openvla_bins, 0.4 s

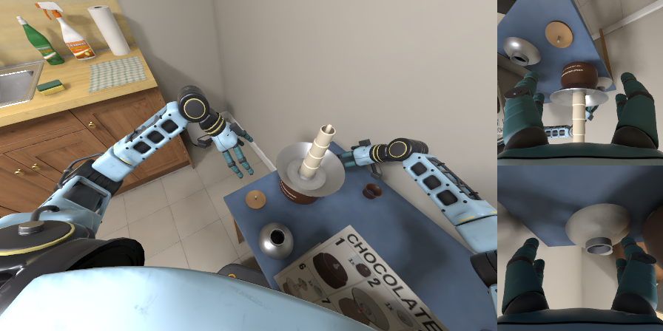R 391 -34 682, -25 3 97, -91 34 -25, 112, tips 18 -66 131, 19 66 131, -19 66 131, -19 -66 131. L -11 -31 533, 53 51 68, 1 -81 59, 112, tips 18 66 131, 19 -66 131, -19 -66 131, -19 66 131. Base. Camera 1367, 0 -59 -80

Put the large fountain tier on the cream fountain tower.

115 133 142 128 97 87 255 128 128 128 128 128 128 128 128 128 128 128 128 128 128 128 128 128 128 255 128 128 128 128 128 128 128 128 128 128 128 128 128 128 128
